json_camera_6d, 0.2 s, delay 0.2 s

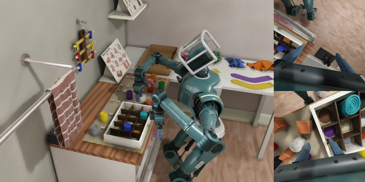R 17 50 1934, 0 85 53, -39 49 -78, 61. L 110 203 1385, 0 84 55, 9 55 -83, 110. Base. Camera 1210, 0 -84 -54
{"right": {"position": [0.017, 0.050, 1.934], "rotation": [0.919, 0.213, -0.331, -0.394, 0.487, -0.779], "gripper": 0.061}, "left": {"position": [0.110, 0.203, 1.385], "rotation": [0.996, -0.054, 0.073, 0.091, 0.545, -0.833], "gripper": 0.110}, "base": [0.000, 0.000, 0.000]}

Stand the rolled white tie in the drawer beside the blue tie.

{"right": {"position": [0.043, 0.014, 2.016], "rotation": [0.919, 0.211, -0.332, -0.394, 0.492, -0.776], "gripper": 0.061}, "left": {"position": [0.110, 0.203, 1.385], "rotation": [0.996, -0.054, 0.074, 0.091, 0.545, -0.834], "gripper": 0.110}, "base": [0.000, 0.000, 0.000]}
